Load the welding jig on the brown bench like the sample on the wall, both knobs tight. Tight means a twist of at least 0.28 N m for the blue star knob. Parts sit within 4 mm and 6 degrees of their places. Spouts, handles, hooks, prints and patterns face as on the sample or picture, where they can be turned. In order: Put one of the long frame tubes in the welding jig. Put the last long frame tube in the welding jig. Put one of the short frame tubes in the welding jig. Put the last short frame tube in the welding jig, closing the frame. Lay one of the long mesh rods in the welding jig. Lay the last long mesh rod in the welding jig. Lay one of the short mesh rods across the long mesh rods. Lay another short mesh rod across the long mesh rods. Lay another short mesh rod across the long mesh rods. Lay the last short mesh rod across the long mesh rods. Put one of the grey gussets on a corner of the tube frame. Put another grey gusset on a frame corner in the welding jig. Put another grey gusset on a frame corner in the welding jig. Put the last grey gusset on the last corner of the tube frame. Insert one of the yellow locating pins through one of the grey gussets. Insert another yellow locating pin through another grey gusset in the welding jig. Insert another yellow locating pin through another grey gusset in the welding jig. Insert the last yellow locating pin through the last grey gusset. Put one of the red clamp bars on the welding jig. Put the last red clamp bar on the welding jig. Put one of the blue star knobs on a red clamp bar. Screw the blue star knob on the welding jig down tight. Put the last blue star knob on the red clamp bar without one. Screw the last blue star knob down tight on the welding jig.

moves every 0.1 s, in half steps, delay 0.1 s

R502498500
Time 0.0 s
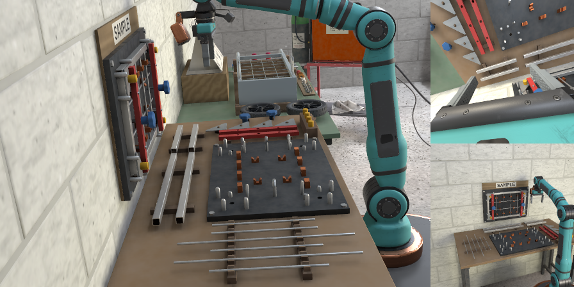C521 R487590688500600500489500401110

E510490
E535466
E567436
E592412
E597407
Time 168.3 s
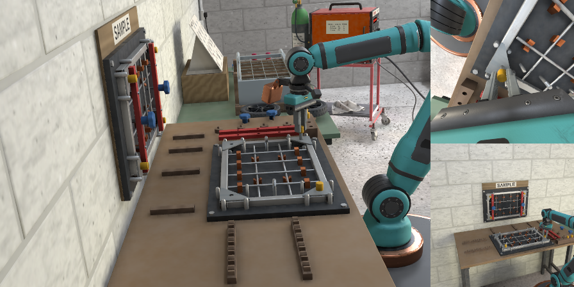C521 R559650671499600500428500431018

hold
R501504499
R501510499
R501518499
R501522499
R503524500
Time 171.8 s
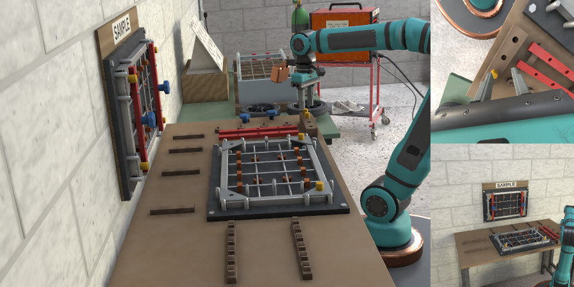C521 R572645722499600499428499430038

R509516534
hold
R501506504
hold
hold
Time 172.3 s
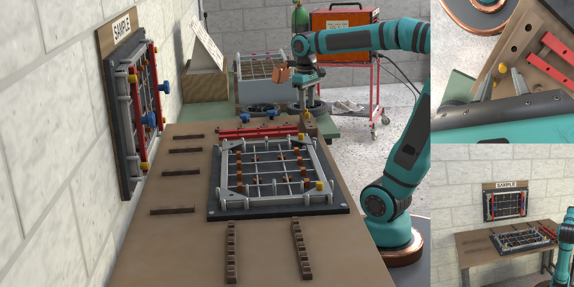C521 R573648728500600500428500430038

hold
R501512499
R500526497
R500540497
R500546497
R500538500
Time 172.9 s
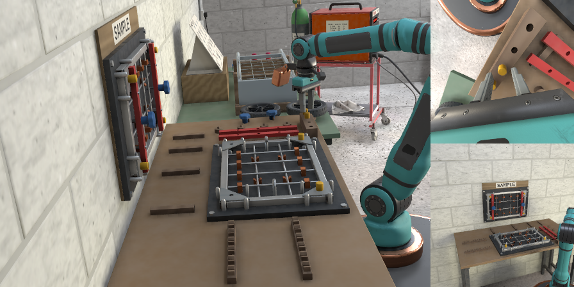C521 R573651727500600500428500430038

R501526499
hold
R503504500
hold
hold
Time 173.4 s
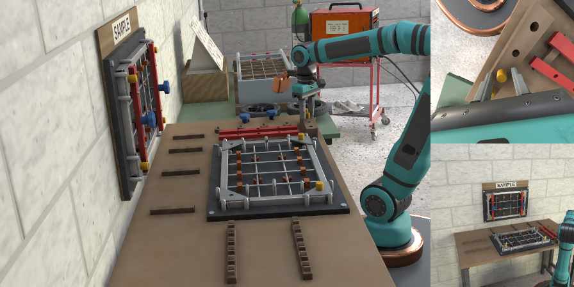C521 R573657727500600500428500430038

R500498500500500500462
hold
hold
hold
R503498500
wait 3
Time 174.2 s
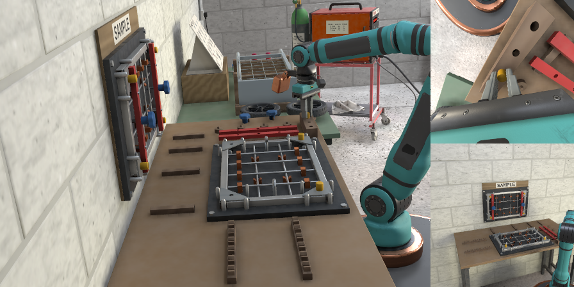C521 R573657727500600500428500430018

R500484500
R500466500
R501442501
R503424500
R503408500
